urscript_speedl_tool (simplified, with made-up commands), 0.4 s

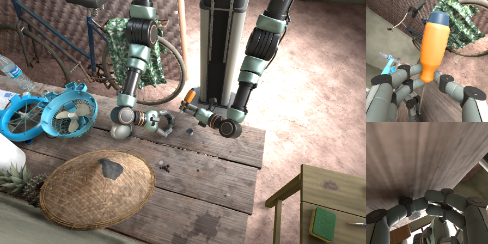R -98 785 480, 72 66 21, 6 -36 93, 0, tips 0 -7 129, 12 5 131, -12 5 130. L -42 742 545, -74 21 64, 49 82 30, 11, tips 0 16 144, 12 -14 146, -12 -10 146. Camera 1497, -6 85 53, 100 7 0

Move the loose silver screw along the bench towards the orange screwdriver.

right: speedl(in_tool([0.000, 0.000, 0.000, 0.00, 0.00, 0.00]), a=5)
right: rq_move(255)
right: set_thumb([0.000, 0.000, 0.000])
right: set_index([0.000, 0.000, 0.000])
right: set_middle([0.000, 0.000, 0.000])
left: speedl(in_tool([0.031, 0.004, -0.004, 0.00, 0.00, 0.00]), a=5)
left: rq_move(255)
left: set_thumb([0.000, 0.000, 0.000])
left: set_index([0.000, 0.000, 0.000])
left: set_middle([0.000, 0.000, 0.000])
